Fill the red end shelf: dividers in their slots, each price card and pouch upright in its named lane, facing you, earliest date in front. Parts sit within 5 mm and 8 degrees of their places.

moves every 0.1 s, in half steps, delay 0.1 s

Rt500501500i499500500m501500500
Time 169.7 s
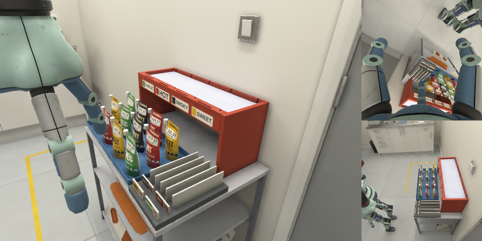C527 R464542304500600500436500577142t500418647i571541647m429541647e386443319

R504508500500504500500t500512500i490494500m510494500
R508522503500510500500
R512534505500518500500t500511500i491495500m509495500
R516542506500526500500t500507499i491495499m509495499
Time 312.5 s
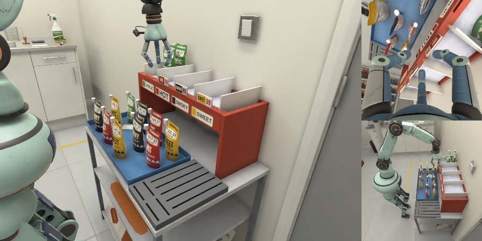C527 R478554483507600504582492557052t500466647i529517647m470518646e416449432

R492562421497500506500
R494566423496500504500
R496568423496500504500
R498570423498500504500
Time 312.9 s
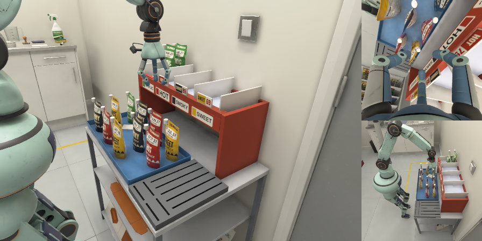C527 R477568465504600502582495557052t500466647i529517647m470518646e418449427

R498572423498500504500
R497574427498500504500
R497576429498500504500
R498568438
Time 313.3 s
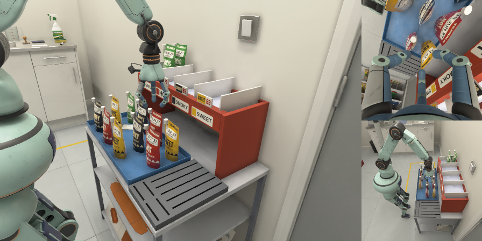C527 R476585449501600501582499557052t500466647i529517647m470518646e426453425

R501558450
R499544466
R500528482
R499512492
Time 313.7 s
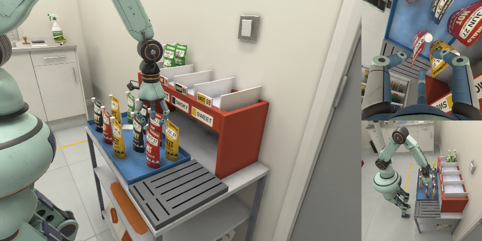C527 R476596439500600500582500557052t500466647i529517647m470518646e434458423

R500504498
R500500500500500502500
hold
hold
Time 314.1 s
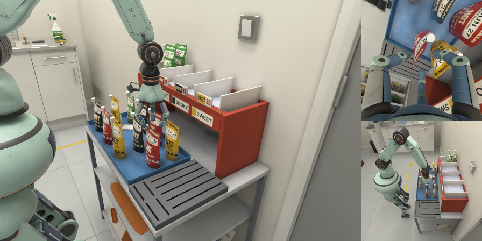C527 R476597438500600500582500557052t500466647i529517647m470518646e435459423

R502516502500498500500
R502532502
R502546502500498500500
R502554500
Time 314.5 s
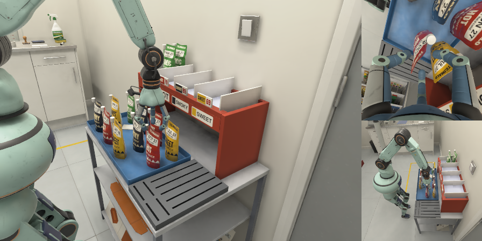C527 R476602439499600500581500558052t500466647i529517647m470518646e437462424

R502558500
R500556500
R500546500
R500534500
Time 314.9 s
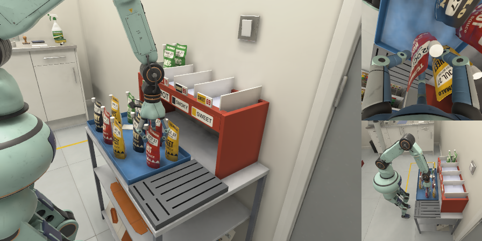C527 R476614439499600500581501559052t500466647i529517647m470518646e444471427

R500518500500500498500
hold
hold
Rt500505500i495497500m504498500
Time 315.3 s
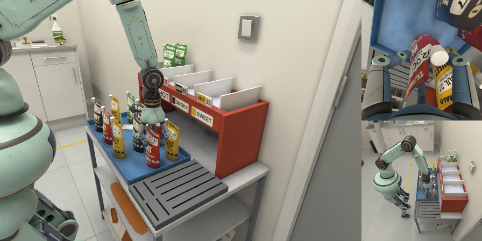C527 R476618439500600500581500559052t500466647i529517647m470518646e446474428

hold
Rt500505500m504498500
Rt500505500i495497500m503497500
Rt500505500i495497500m503498500
